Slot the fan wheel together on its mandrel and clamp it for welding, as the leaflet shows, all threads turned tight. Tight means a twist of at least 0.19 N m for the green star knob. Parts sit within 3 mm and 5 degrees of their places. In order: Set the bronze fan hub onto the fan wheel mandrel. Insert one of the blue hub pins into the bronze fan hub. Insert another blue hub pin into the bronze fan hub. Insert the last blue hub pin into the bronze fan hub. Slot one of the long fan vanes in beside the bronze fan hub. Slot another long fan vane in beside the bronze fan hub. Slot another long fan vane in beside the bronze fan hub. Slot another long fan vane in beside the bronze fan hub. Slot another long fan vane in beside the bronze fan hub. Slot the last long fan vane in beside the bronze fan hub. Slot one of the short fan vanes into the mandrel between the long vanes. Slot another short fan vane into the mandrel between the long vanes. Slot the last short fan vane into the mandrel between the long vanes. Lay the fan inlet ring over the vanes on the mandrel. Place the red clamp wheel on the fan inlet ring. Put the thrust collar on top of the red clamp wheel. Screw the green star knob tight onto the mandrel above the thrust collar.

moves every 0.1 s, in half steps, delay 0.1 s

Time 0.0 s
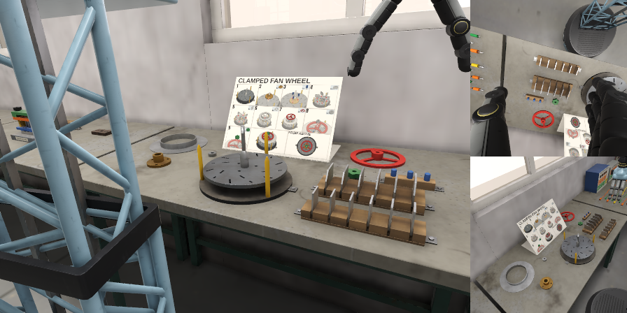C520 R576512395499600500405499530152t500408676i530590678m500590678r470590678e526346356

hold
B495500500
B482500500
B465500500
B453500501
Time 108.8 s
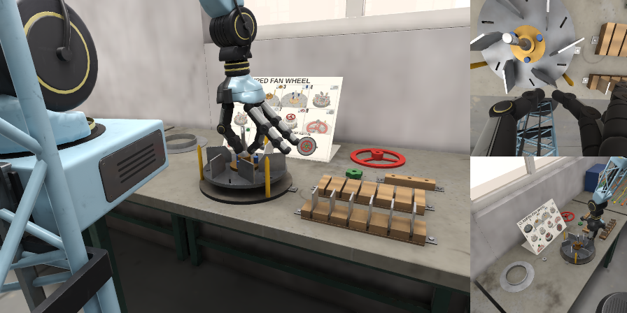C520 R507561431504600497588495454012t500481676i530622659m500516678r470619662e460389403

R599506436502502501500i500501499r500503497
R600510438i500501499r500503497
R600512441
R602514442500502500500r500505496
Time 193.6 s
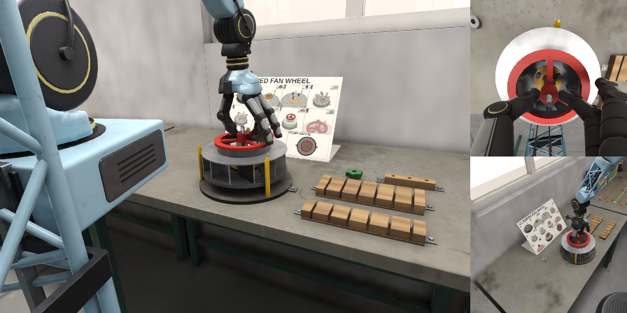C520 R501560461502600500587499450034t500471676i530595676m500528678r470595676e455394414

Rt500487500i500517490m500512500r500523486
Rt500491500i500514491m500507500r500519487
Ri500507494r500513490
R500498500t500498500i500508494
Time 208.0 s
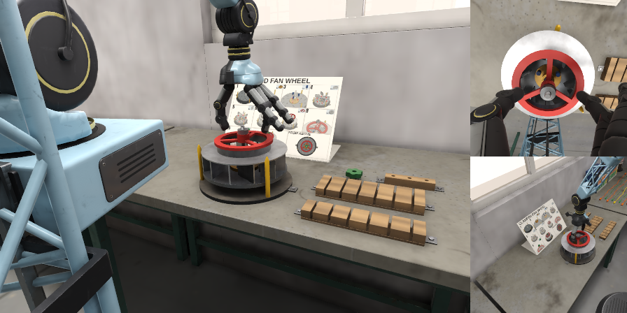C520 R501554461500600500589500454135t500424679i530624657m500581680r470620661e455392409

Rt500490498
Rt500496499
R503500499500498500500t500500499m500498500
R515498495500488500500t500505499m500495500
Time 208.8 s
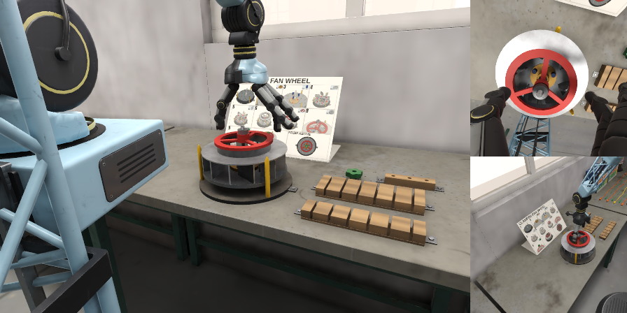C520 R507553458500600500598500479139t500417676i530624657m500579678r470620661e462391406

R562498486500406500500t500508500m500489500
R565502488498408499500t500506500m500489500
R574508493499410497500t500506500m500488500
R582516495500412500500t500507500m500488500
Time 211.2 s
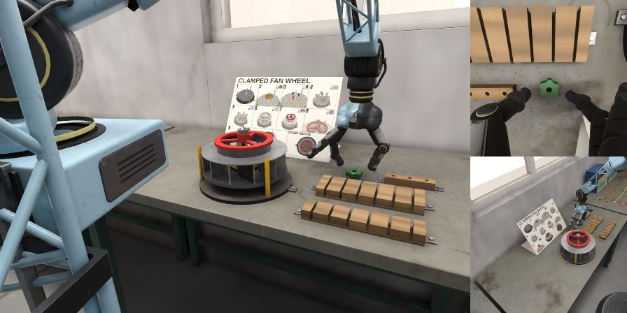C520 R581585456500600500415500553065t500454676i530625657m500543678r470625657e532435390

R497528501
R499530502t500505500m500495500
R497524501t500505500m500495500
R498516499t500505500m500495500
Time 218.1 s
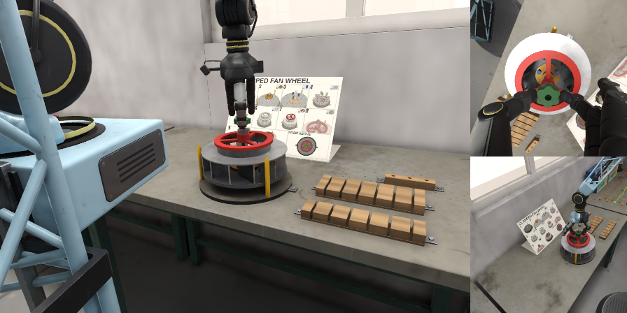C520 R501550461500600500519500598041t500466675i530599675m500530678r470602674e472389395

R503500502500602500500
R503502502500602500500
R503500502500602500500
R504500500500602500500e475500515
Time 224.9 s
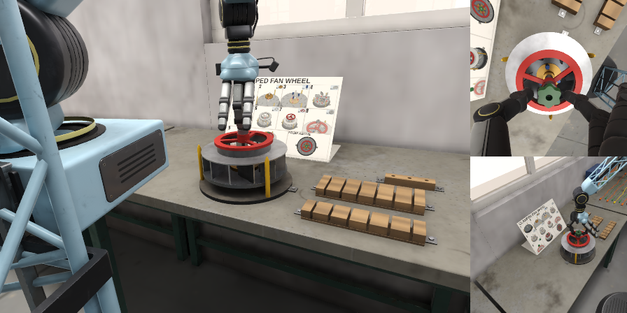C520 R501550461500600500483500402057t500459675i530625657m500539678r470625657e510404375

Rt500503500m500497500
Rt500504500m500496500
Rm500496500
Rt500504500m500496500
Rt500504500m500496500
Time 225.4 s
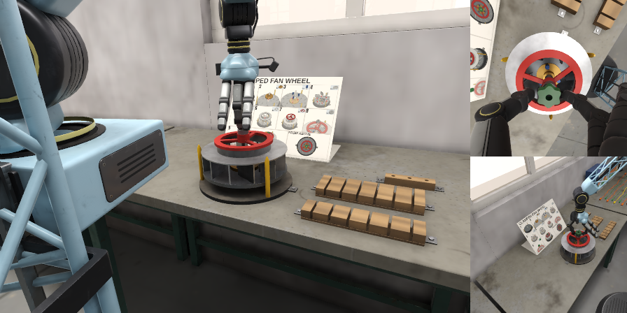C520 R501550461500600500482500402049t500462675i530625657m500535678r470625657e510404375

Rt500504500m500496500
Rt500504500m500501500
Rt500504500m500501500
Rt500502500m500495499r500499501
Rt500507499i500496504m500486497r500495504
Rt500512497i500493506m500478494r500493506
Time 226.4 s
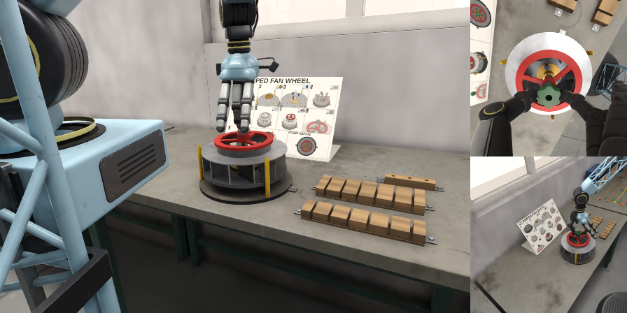C520 R501550461500600500465500406041t500467675i530615665m500532678r470614665e507402376

R500500500500604500500i500492505r500492505e451472524
R500500500500606500500i500492505m500478493r500492505
R500500500500606500500i500493504r500493504
R499500502500606500500i500492504r500493504
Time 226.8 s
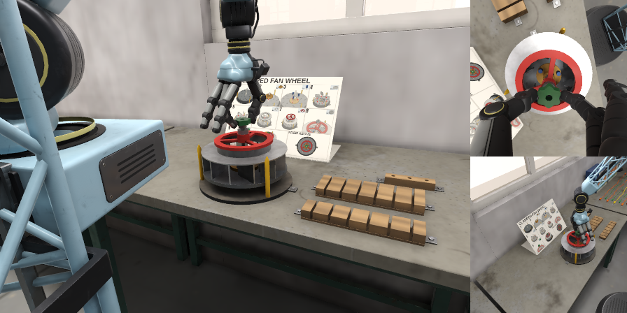C520 R501550461500600500410500456041t500468675i530606671m500532678r470605671e497396381

R499500502500606500500
R499500502500606500500i500494503r500495503
R501500503500608500500i500494503r500496502
R501500503500608500500
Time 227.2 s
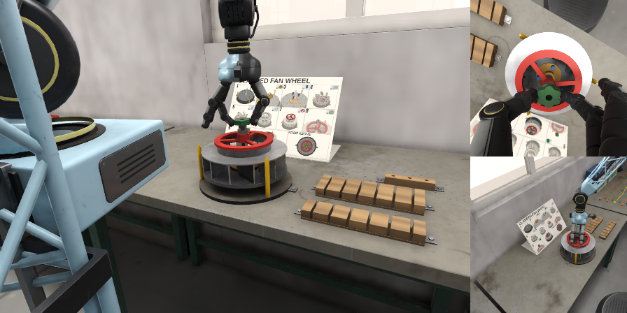C520 R501550460500600500405500530041t500468675i530598675m500532678r470599675e487393387

R501500503500606500500
R502500501500606500500
R502500501500606500500i500499500r500498500e468492518
R502500501500606500500
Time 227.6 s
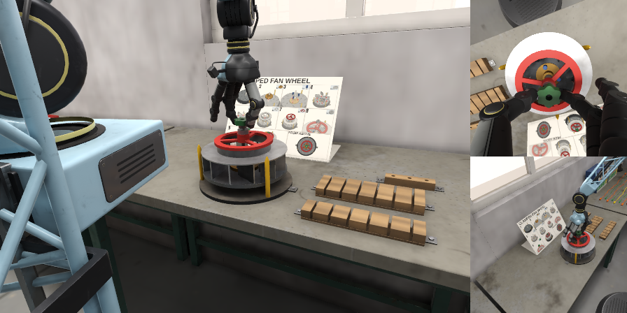C520 R501550460500600500452500587041t500468675i530595676m500532678r470597676e479391391

R503500502500606500500
R503500502500604500500r500499501
R503500502500604500500
R503500502500602500500
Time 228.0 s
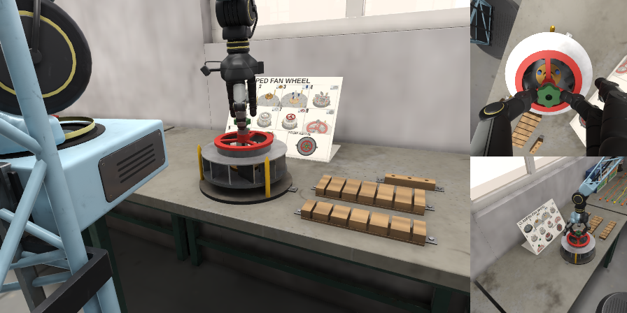C520 R501550461500600500524500597041t500467675i530595676m500532678r470596676e472390395

R503500502500602500500
R504500500501602498500
R504500500501602498500
R503500499500602500500
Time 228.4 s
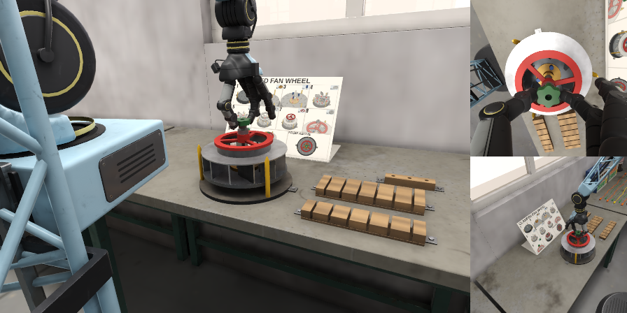C520 R501550461500600500583500556041t500467676i530595676m500531678r470595677e466389399

R503500499500602500500
R503500499500602500500
R503500499500602500500
R503502499500602500500
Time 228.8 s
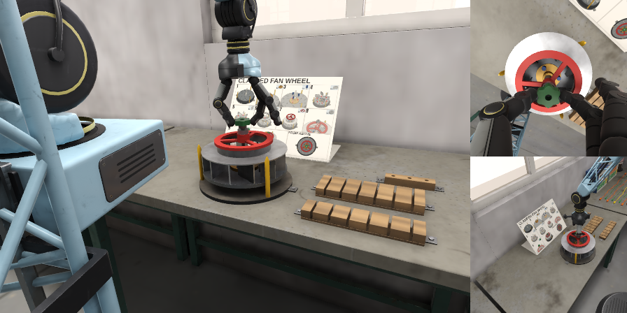C520 R501550461500600500599500487041t500467676i530595676m500531678r470595677e459389403

R501502498500602500500e474502517
R501500498500604500500
R501502498500606500500
R501502498500606500500
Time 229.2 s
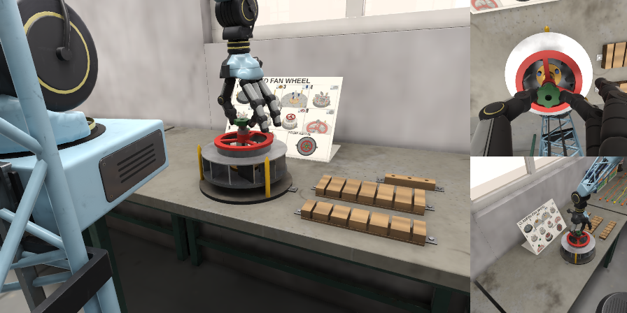C520 R501550461500600500564500423041t500467676i530595676m500531678r470595677e453390407

R501502498500606500500
R500502500500606500500
R500502500500602500500
R500502500500570500500
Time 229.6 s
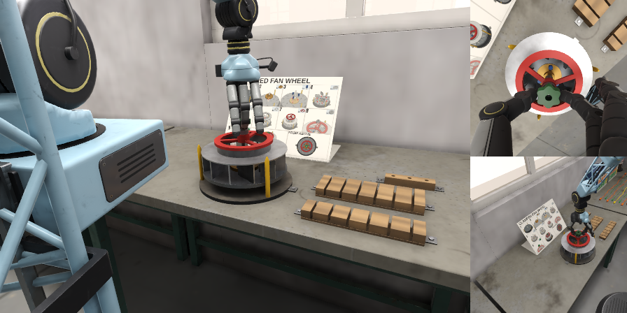C520 R501550461500600500495500400041t500467676i530595676m500531678r470595677e446392412

hold
hold
hold
Rt500508498m500488497
Rt500501500m500499500
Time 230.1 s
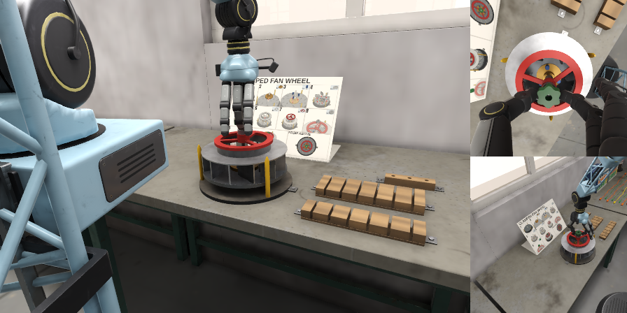C520 R501550461500600500482500402044t500466676i530595676m500533678r470595677e444392413

Rt500499500m500501500
hold
Rt500499500
Rt500499500m500501500
R500500500t500495500m500504500
Rt500493500i500514493m500506500r500515492
Ri500520489m500505500r500517491
Rt500496500i500522487m500502500r500517490
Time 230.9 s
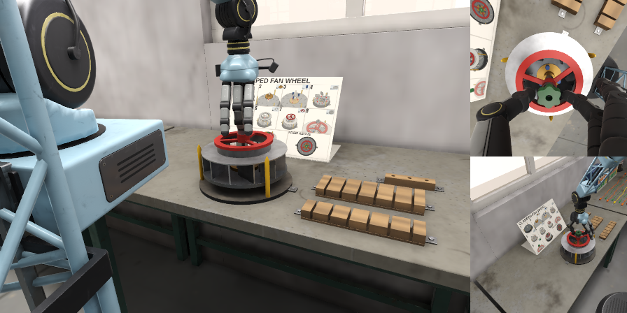C520 R501551461500600500482500402055t500460676i530605671m500538678r470605671e444392413

R500500500500482500500t500499500i500516489r500513491
R500500500498442499500i500511491r500510492
R500498500498408499500i500507494r500510492
R501498498500394500500r500508493
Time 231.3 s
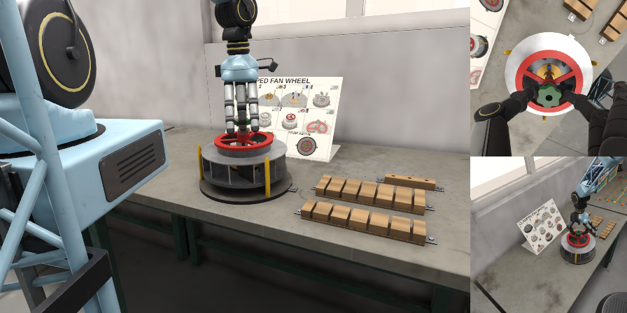C520 R501550461501600500518500402056t500459676i530622659m500539678r470619662e447391411

R501500498500394500500i500503498
R500500500500394500500
R499498502500396500500
R500498500500398500500e539494474
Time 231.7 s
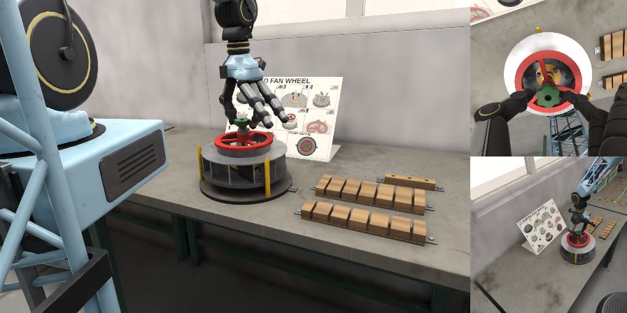C520 R501550461500600500581500441056t500459676i530624658m500539678r470624657e455390406

R501500498500400500500
R501500498500398500500i500502498
R498500499500398500500
R500498500500398500500
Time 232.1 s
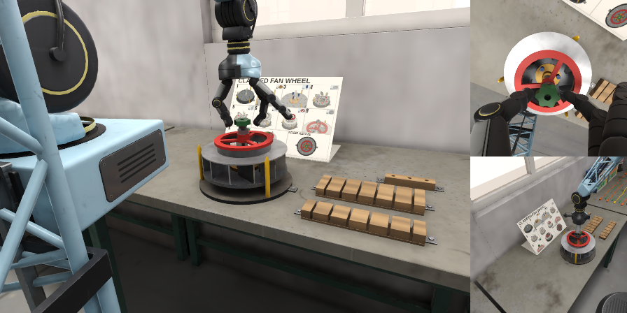C520 R501550461500600500600500509056t500459676i530623659m500539678r470624657e462389402

R500500500500400500500
R500500500500400500500
R500500500500398500500
R500498500500398500500
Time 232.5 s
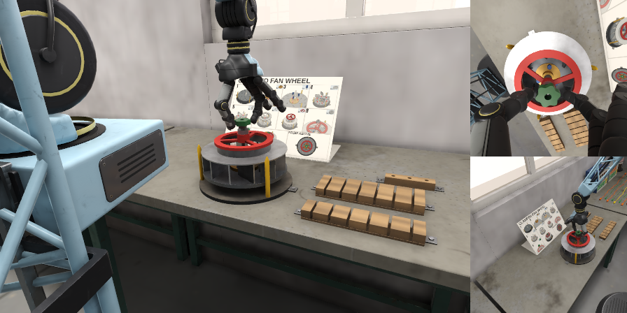C520 R501550461500600500568500573056t500459676i530623659m500539678r470624657e468389398

R500500500498398499500i500503497
R500500500498398499500
R500500500500398500500
R501500498500400500500e540506475
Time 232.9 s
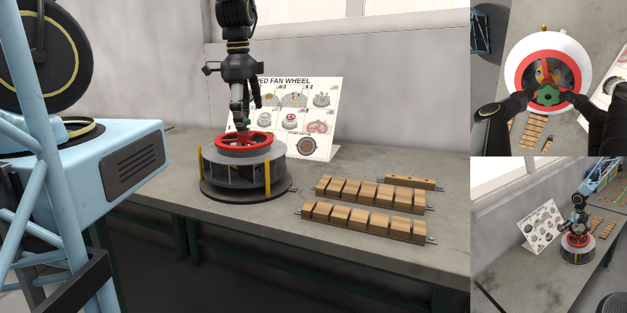C520 R501550461500600500502500600056t500459676i530623659m500539678r470624657e474390394

R501500498500398500500
R500500500500396500500
R500500500500396500500
R500500500500394500500
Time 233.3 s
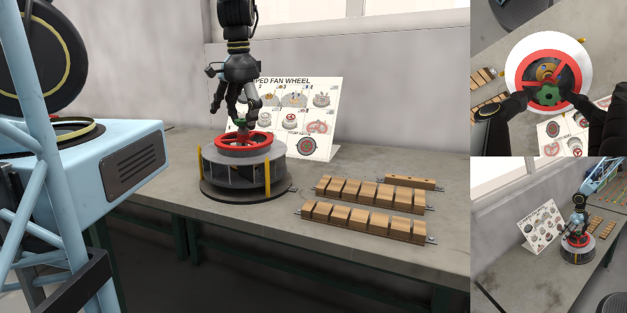C520 R501550461500600500434500575056t500459676i530622659m500539678r470624657e482391390

R500500500500394500500
R500500500500394500500
R500500500500394500500
R500502500500394500500
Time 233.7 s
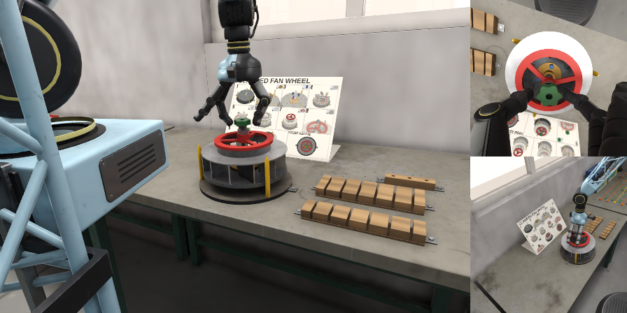C520 R501550461500600500400500508056t500459676i530622659m500539678r470624657e490394385

R500502500500394500500
R500500500500394500500
R500500500500394500500
R500500500500394500500e554528472
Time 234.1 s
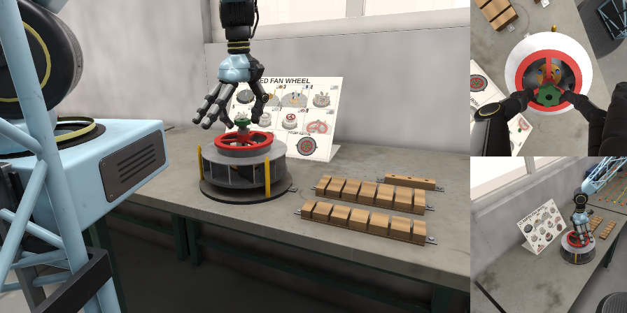C520 R501550461500600500422500437056t500459676i530622659m500539678r470624657e500398380

R500500500501396498500
R500500500501398498500
R500500500500424500500
R500500500500462500500
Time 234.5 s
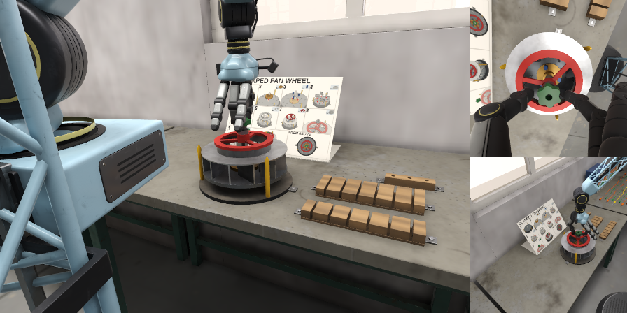C520 R501550461500600500479500402056t500459676i530622659m500539678r470624657e510404375

hold
hold
Ri500502498
Rt500504500m500497500
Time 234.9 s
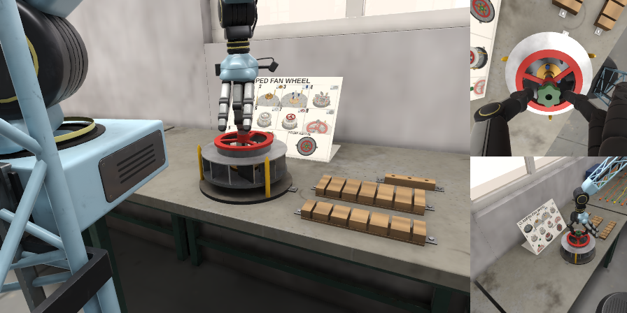C520 R501550461500600500484500401056t500459676i530622659m500539678r470624657e510404375

Rt500505500m500495500
hold
Rt500505500m500495500
Rt500505500m500495500
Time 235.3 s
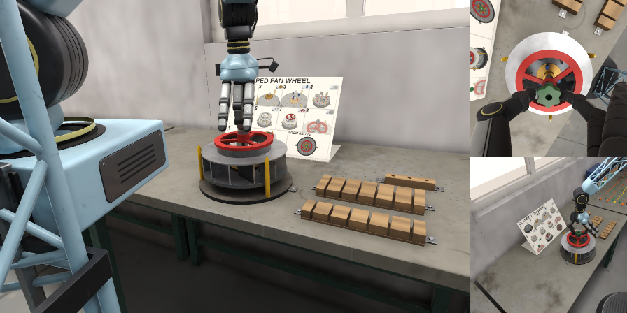C520 R501550461500600500483500401047t500464676i530621660m500534678r470624657e510404375

Rt500505500
Rt500501500m500499500
Rt500505499i500502498m500491498r500497502
Rt500511497i500498502m500482495r500493506
Rt500514496i500494505m500477493r500493506
R500500500500526500500t500514496i500492506r500492506
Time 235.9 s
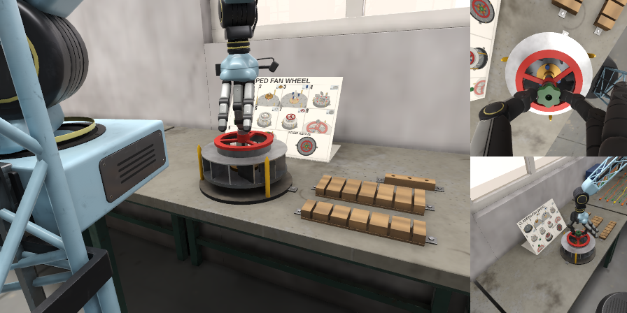C520 R501550461500600500483500401042t500466676i530620662m500532678r470621660e510404375

R500500500500564500500t500515496i500491506m500477493r500492506
R500500500500594500500i500493505r500492506
R500500500500604500500i500492505r500492505
R499500502499606502500i500492505r500492505
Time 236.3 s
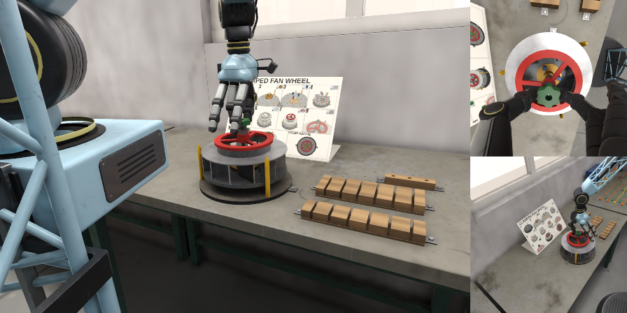C520 R501550461500600500440500420041t500467676i530611668m500531678r470612667e502399379

R499500502499606502500r500492505
R500500500500606500500i500494503r500492505
R499500502500608500500i500495502r500492504e458482524
R501500503500608500500
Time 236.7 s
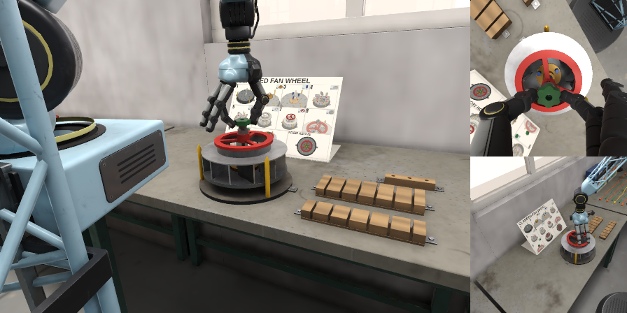C520 R501550460500600500401500483041t500467676i530602673m500532678r470602673e492394384

R502500501500606500500i500495502r500496502
R501500503500606500500i500495502r500496502
R501500503500606500500
R501500503500606500500
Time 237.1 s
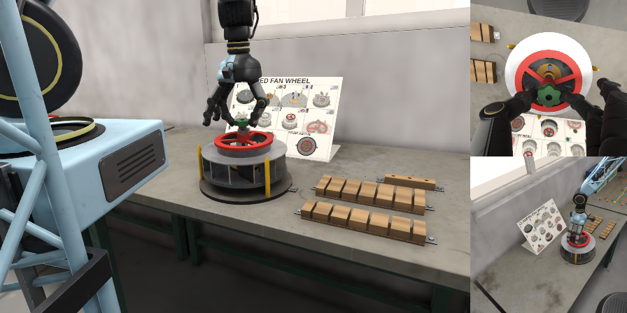C520 R501550460499600500417500556041t500468676i530596675m500532678r470596676e484392389

R502500501500606500500
R503500502500606500500
R503500502500608500500
R503500502500608500500
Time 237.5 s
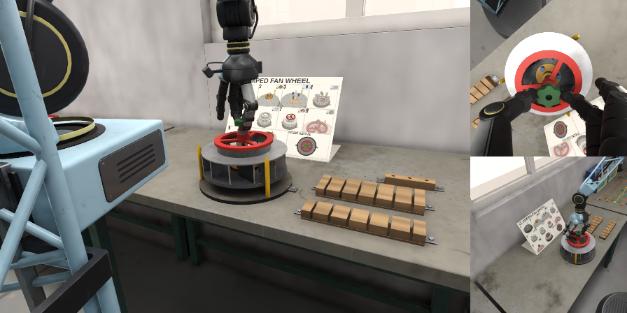C520 R501550460499600500478500598041t500467676i530595676m500532678r470595676e476390394

R503502502500606500500
R503502502500604500500
R504500500500604500500
R503500499501602498500
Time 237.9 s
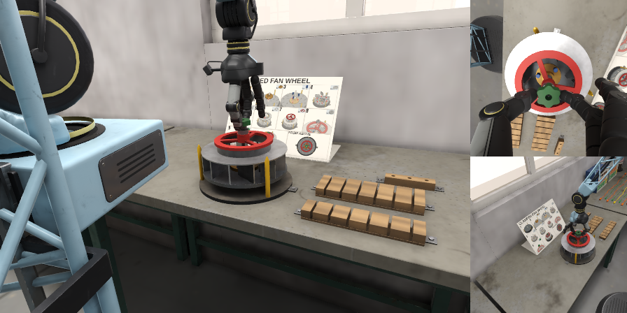C520 R501550461499600500551500586041t500467676i530595676m500531678r470595676e469389398

R503502499501602498500e474498517
R503502499500602500500
R503502499500602500500
R503502499500602500500
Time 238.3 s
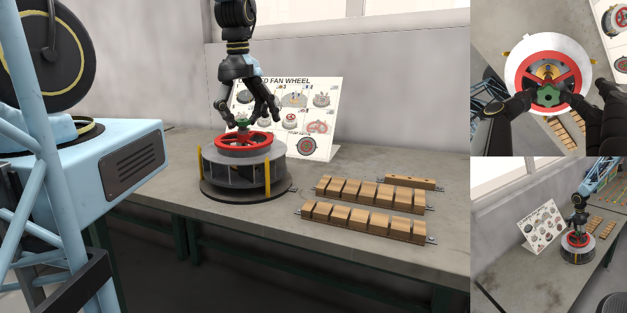C520 R501551461500600500596500530041t500467676i530595676m500531678r470595676e463389402

R501502498500604500500
R501502498500606500500
R501502498500606500500
R501502498500606500500
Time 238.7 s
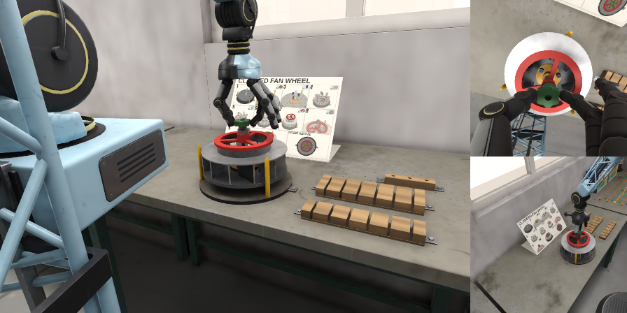C520 R501551461500600500590500457041t500467676i530595676m500531678r470595676e456390406

R501502498500606500500
R500502500500606500500
R500502500500606500500
R500502500500606500500
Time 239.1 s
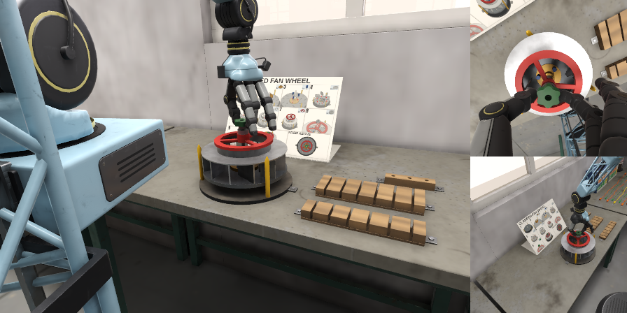C520 R501551461500600500536500407041t500467676i530595676m500531678r470595676e449391411

R500502500500594500500e472510520
R500502500500556500500
R500502500500520500500
hold
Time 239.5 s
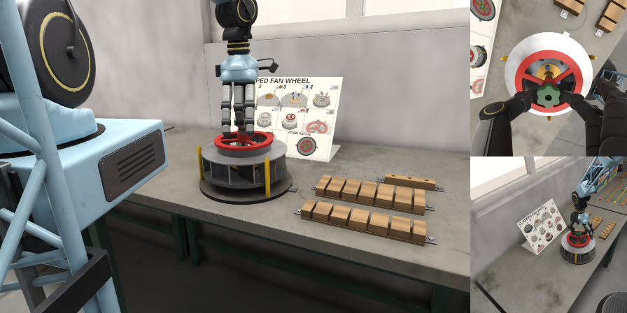C520 R501551461500600500483500401041t500467676i530595676m500531678r470595676e445392413

hold
Rt500510497m500485496
Rt500502499m500496499
Rt500499500m500501500
hold
Rt500499500
Rt500499500m500501500
R500500500t500496500m500503500
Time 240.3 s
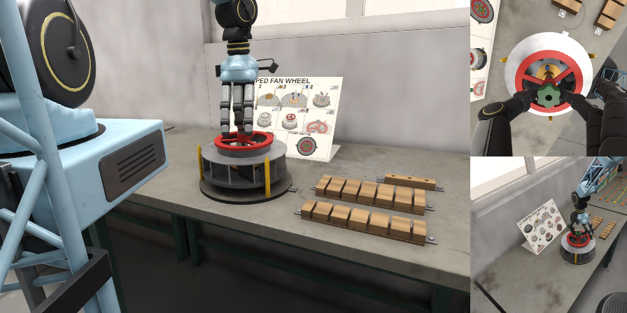C520 R501551461500600500483500401046t500465676i530595676m500534678r470595676e445392413

Rt500493500i500512494m500506500r500512494
Ri500517491r500519490
Rt500496500i500517490m500503500r500519489
Rt500499500i500516489r500514490
Ri500514490r500507494
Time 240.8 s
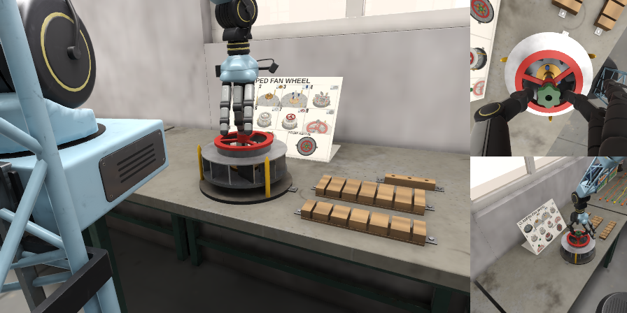C520 R501551461500600500483500401056t500459676i530611667m500539678r470613667e445392413

R500500500500488500500r500507495
R500500500500450500500i500507495
R500500500500412500500
R501498498500396500500r500505496
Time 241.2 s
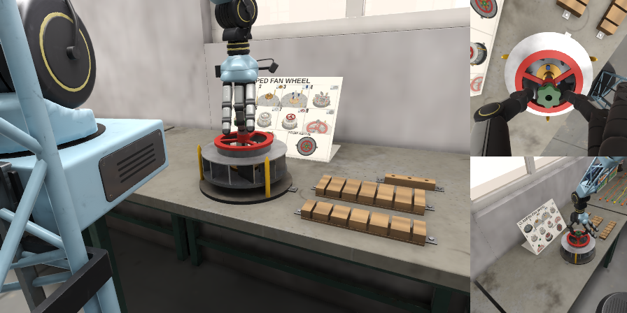C520 R501551461500600500506500400056t500459676i530624658m500539678r470616664e448391411

R500498500500394500500i500502498r500505496
R500500500500394500500r500505496
R500500500500392500500r500505495
R500500500500394500500r500504496
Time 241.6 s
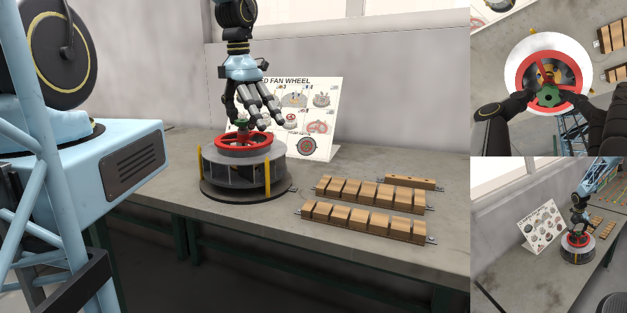C520 R501551461500600500573500432056t500459676i530623659m500539678r470621660e455390407

R500498500500396500500r500504496
R500500500500398500500
R500500500500398500500
R500500500500398500500
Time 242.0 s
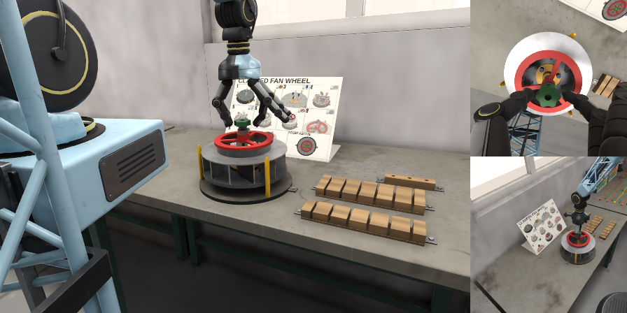C520 R501551461500600500600500500056t500459676i530623659m500539678r470621661e461389403

R501498498500398500500
R501498498500398500500e536500475
R500500500500400500500r500505496
R500500500500400500500
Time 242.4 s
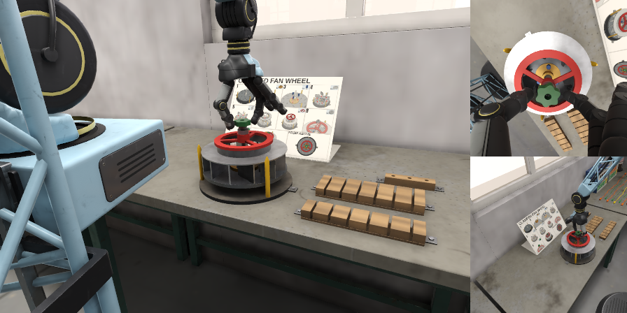C520 R501551461500600500575500567056t500459676i530623659m500539678r470621660e468390398

R500500500500398500500
R500500500500398500500r500501499
R501500498500398500500
R500500500500396500500
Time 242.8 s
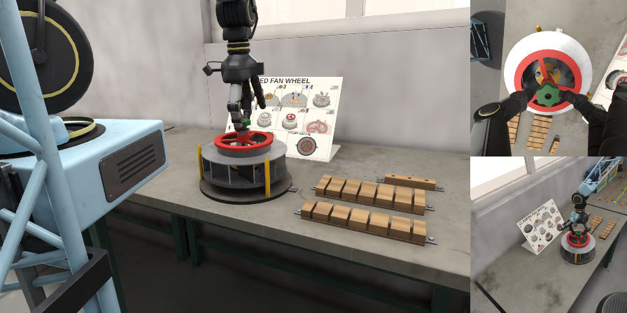C520 R501551461500600500511500599056t500459676i530623659m500539678r470625657e474390394

R500500500500394500500
R500500500500394500500
R500500500500394500500e542508476
R500500500500394500500
